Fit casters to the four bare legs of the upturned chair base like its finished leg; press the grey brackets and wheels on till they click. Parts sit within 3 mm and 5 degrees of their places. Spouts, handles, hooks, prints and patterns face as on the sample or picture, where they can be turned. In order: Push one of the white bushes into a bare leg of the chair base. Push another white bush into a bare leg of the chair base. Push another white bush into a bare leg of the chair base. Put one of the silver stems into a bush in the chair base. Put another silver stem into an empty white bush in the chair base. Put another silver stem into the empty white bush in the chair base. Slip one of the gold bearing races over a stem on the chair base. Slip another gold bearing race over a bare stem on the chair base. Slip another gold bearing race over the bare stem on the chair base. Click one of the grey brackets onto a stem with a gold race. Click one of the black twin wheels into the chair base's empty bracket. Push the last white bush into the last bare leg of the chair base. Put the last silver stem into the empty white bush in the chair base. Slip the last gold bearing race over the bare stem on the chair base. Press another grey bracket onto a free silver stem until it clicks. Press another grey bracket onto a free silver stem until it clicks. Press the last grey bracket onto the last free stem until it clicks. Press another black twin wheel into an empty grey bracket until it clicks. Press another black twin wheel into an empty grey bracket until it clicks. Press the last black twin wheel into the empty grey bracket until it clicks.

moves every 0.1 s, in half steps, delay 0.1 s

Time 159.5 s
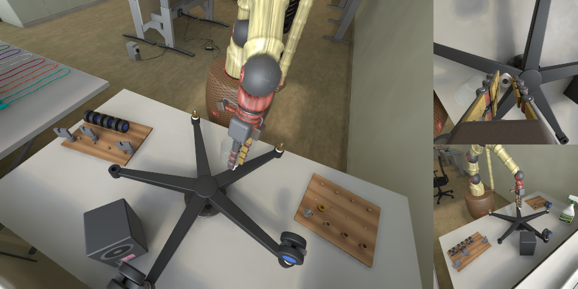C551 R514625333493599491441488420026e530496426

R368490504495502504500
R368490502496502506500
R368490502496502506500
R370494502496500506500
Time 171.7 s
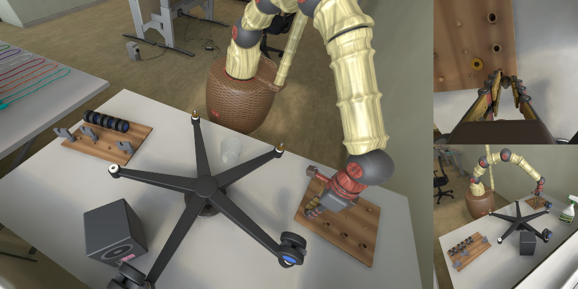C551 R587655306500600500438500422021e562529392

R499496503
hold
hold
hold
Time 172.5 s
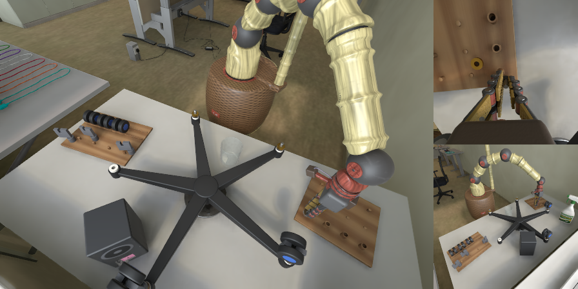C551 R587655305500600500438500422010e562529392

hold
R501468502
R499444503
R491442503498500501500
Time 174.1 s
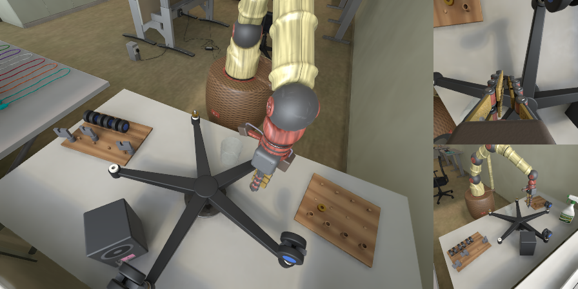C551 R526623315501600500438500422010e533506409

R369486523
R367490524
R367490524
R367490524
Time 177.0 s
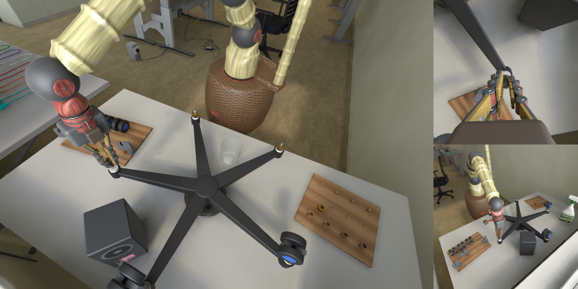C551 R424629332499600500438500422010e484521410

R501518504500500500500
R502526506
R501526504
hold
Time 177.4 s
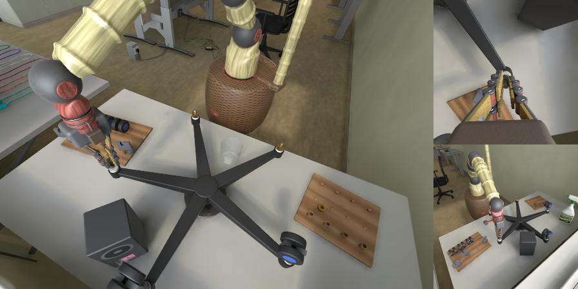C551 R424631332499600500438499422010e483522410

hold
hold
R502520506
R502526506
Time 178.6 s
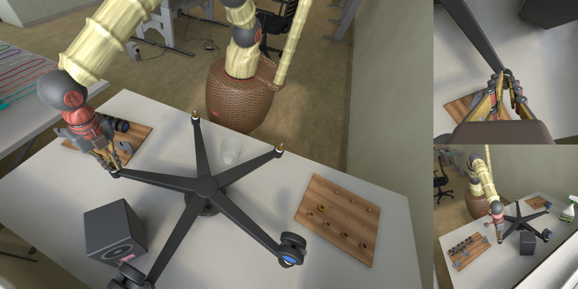C551 R424635332499600500438499422010e483524409

R502516506501500497510
R499502503501500497508
R498498501
hold
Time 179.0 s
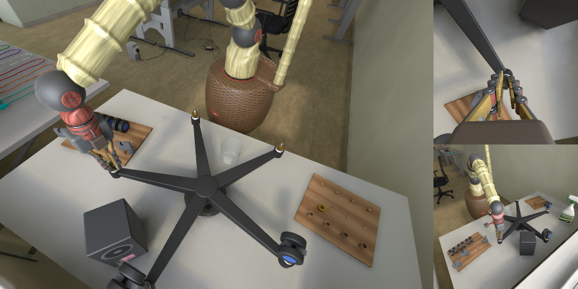C551 R423635332500600501438501422011e482525409

hold
hold
hold
hold
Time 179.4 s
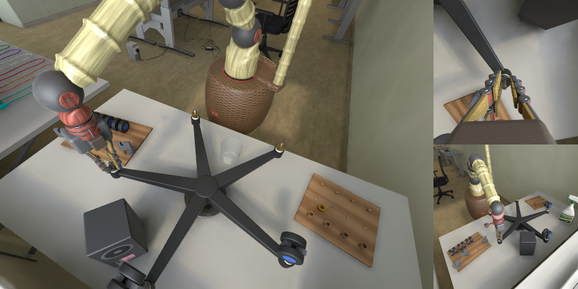C551 R423635332500600500438500422018e482524409

hold
R502486506500500500519
R502470506
R499450504
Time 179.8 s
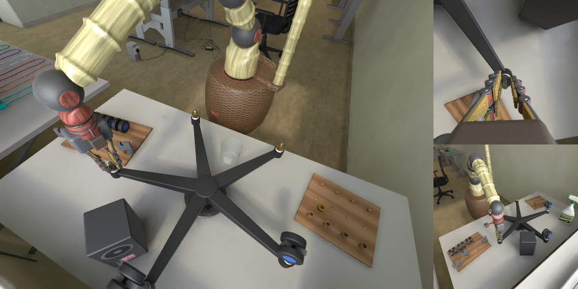C551 R423633332500600501438500422019e483523409

R501444504
R509458501500504500500
R521478499500510500500
R544490498500520500500
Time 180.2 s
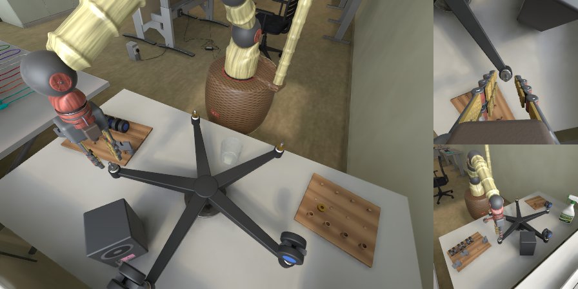C551 R426625332500600500434500425037e485519411

R568488496500530500500
R597488495500542500500
R616490493500550500500
R626494491500554500500
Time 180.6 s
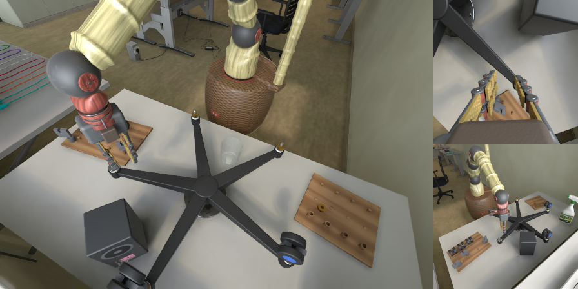C551 R443624330499600500417499444037e495513412

R625496489500556500500
R625498489500558500500
R628500491499558498500
R628502491499558498500
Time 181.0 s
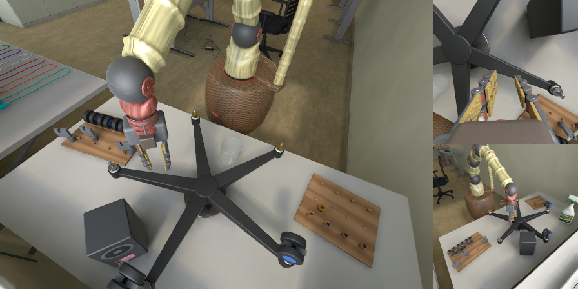C551 R469624327498600500402499481037e508507414

R628504491499558498500
R625508489499558498500
R626512491499556498500
R626516491499556498500
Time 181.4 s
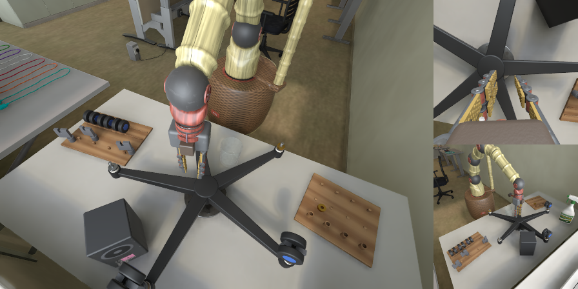C551 R495626325499600500402499521037e519505413

R627514489499556498500
R627514489499558498500
R627514489499558498500
R626516491499558498500
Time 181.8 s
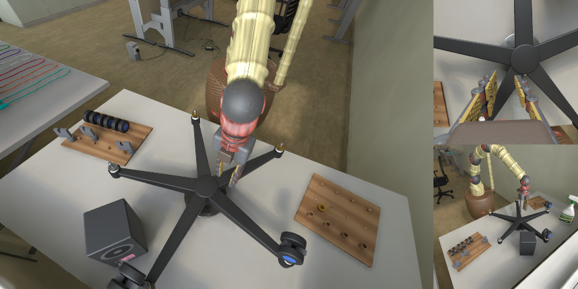C551 R521630322499600501418499558037e530505411

R626516491499556498500
R625518489497556499500
R625522489497556499500
R623526490499556498500
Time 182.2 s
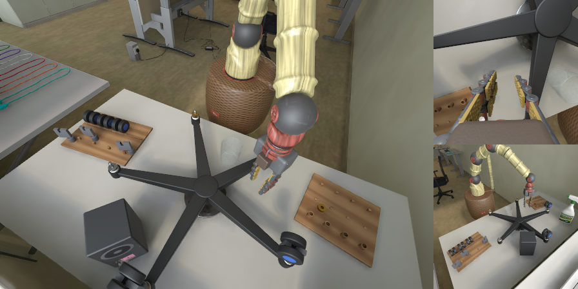C551 R547634319499600500447499585037e541508408

R621530491499556498500
R621534489499556498500
R620538491497554499500
R620540491497554499500
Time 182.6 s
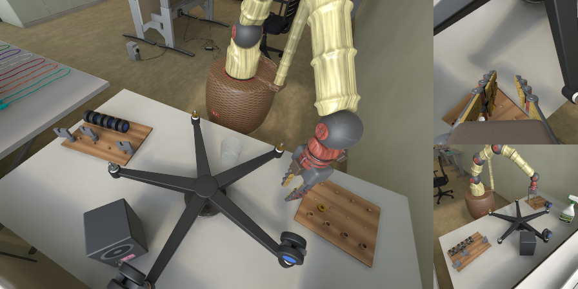C551 R572642317499600501483499599037e553514403

R619540490497554499500
R613540490499552498500
R602540491499546498500
R582538493497536499500
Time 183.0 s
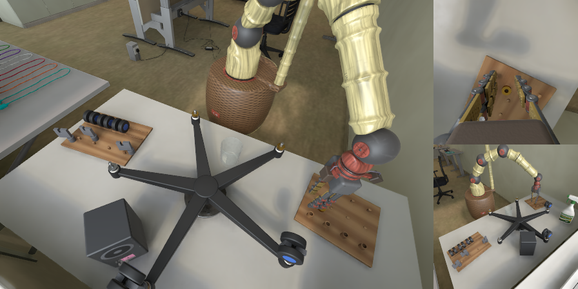C551 R597652314499600501522499598037e565524397

R558534497497528499500
R532524500497516499500
R513516500499508498500
hold
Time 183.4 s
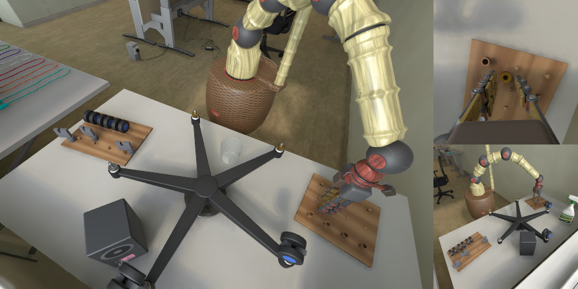C551 R603657314499600500532500595037e570529395

hold
hold
hold
R499502504
R501506504
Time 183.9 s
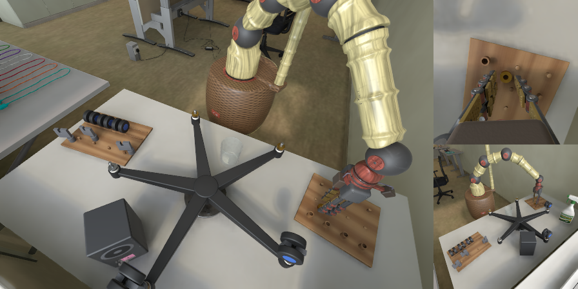C551 R603657313500600500532500595037e570530395

R501516504
R501520502
R499518503
R499508503
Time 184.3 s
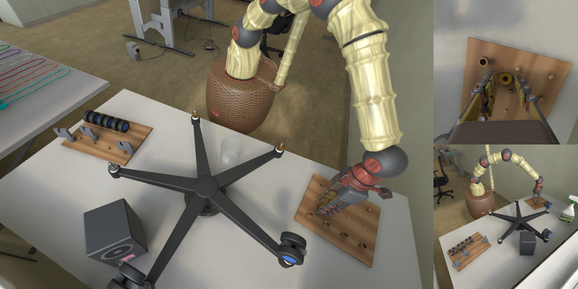C551 R603662314500600501532500595037e571532394

hold
hold
R501496502
R501498502500500500463
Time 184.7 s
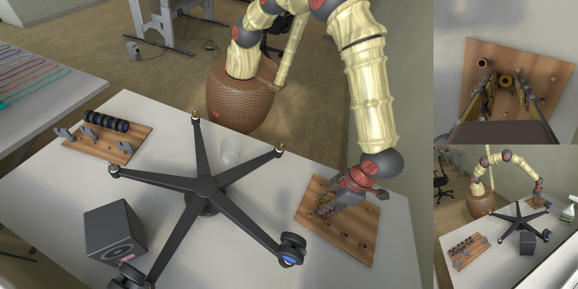C551 R603662314500600500532500595037e571532394

hold
hold
hold
hold
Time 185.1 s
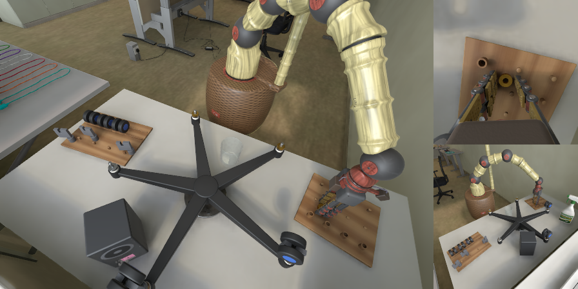C551 R603663314500600501532500595034e571532393

hold
hold
hold
hold
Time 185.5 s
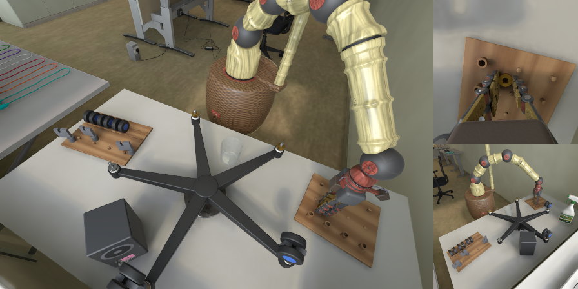C551 R603663314500600501532500595026e571533393

hold
R499472503
R499452503
R492450503
R479468507
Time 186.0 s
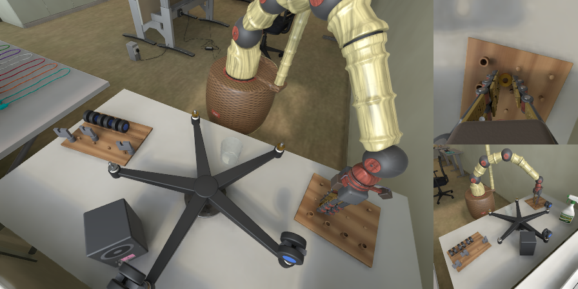C551 R603657313500600500532500595026e570529396

R456472508500500500500
R434462510
R405454513
R389450516
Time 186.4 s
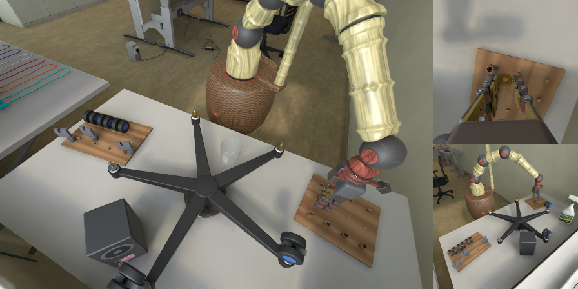C551 R593651315500600500532500595026e563522399

R381448515
R379450516
R379452516
R379452517
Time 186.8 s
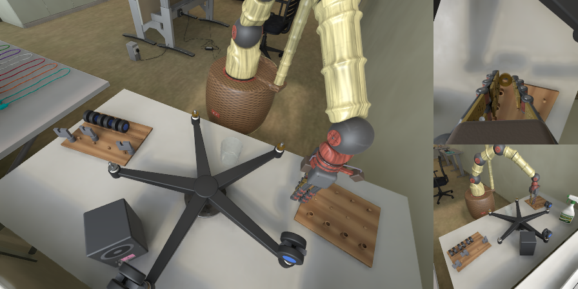C551 R569642318501600500532500595026e550512404

R377456516
R375460517
R373466517
R371472518
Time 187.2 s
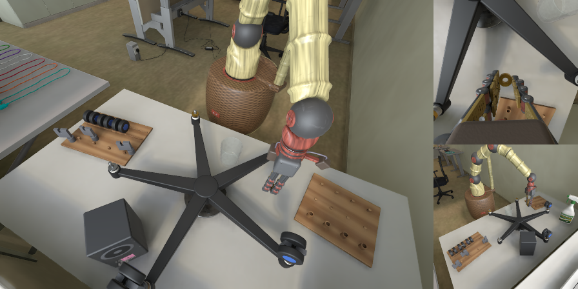C551 R544634320501600500532500595026e538507410

R370476516
R370478516
R370478516
R371478518
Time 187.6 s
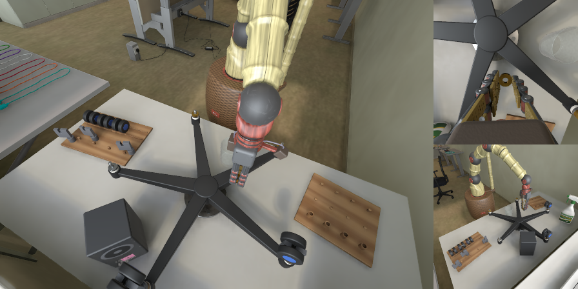C551 R517630323500600500532500595026e527504413

R370478516
R372478516
R372480516
R371480518
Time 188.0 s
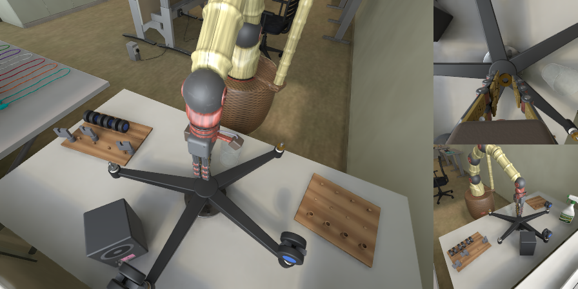C551 R491626326500600500532500595026e516505414

R370482516
R371486518
R370490516
R370492516
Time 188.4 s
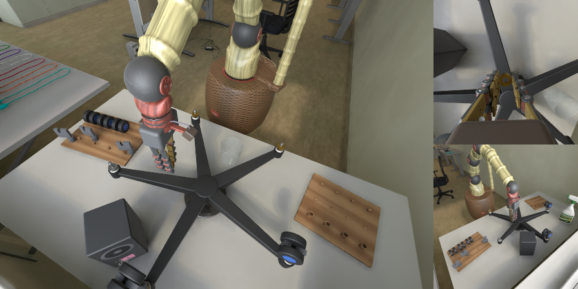C551 R464623330500600500532500595026e504508415

R370494516
R371494518
R377496516
R387500515
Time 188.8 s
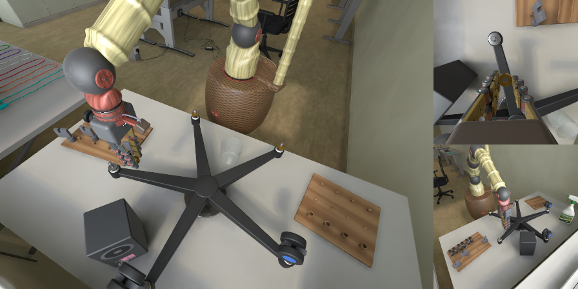C551 R438623332500600500532500595026e491514413

R409506512
R436512511
R467512507
R485510505
